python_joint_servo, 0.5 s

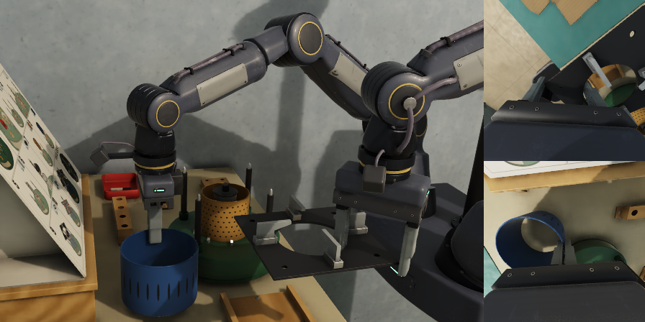R joints -23 63 -7 51 -14 73 25, 612 -18 96, 0 -1 -100, 0 -100 1, 2. L joints -24 4 -23 115 -20 64 57, 357 254 181, -1 0 -100, 72 -69 0, 75. Torso joints 474. Base. Camera 720 825 546, -27 -90 -35, -96 27 5
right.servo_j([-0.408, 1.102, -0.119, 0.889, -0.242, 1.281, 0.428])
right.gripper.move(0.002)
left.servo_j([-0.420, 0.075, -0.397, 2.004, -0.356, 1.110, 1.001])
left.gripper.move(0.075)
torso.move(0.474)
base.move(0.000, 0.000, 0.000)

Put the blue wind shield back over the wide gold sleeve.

right.servo_j([-0.451, 1.030, -0.110, 0.660, -0.226, 1.586, 0.396])
right.gripper.move(0.000)
left.servo_j([-0.419, 0.067, -0.397, 2.007, -0.352, 1.105, 0.996])
left.gripper.move(0.065)
